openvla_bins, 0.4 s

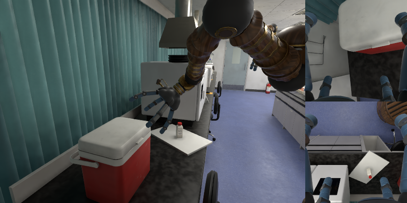R 869 -258 1344, 1 97 26, -91 11 -40, 195, tips 0 -110 179, 109 0 179, 0 109 179, -109 0 179. L -23 68 836, -75 65 11, -8 -26 96, 195, tips 0 110 179, 110 0 178, 0 -109 179, -110 0 179. Camera 737, 0 -96 -26

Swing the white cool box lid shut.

done
